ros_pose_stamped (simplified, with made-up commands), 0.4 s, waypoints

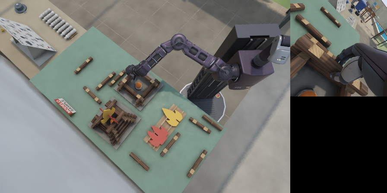R -29 -710 119, 0 0 -100, -67 -74 0, 21, tips 12 23 104, 20 57 105, 5 57 105, -8 35 47, -18 36 42. Base. Camera 498 -624 1225, -31 1 -95, 3 100 0
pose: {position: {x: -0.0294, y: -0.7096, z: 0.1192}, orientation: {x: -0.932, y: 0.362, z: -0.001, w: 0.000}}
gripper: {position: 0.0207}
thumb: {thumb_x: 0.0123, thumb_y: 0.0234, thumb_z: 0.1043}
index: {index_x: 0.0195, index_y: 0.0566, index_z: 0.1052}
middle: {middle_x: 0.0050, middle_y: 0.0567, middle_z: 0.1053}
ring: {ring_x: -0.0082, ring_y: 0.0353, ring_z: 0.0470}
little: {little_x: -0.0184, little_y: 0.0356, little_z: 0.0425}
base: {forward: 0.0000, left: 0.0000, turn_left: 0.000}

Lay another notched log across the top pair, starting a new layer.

pose: {position: {x: -0.0269, y: -0.7089, z: 0.1184}, orientation: {x: -0.933, y: 0.361, z: -0.001, w: 0.000}}
gripper: {position: 0.0061}
thumb: {thumb_x: 0.0148, thumb_y: 0.0451, thumb_z: 0.0966}
index: {index_x: 0.0189, index_y: 0.0458, index_z: 0.1022}
middle: {middle_x: 0.0046, middle_y: 0.0457, middle_z: 0.1013}
ring: {ring_x: -0.0082, ring_y: 0.0350, ring_z: 0.0473}
little: {little_x: -0.0181, little_y: 0.0356, little_z: 0.0424}
base: {forward: 0.0000, left: -0.0003, turn_left: 0.000}
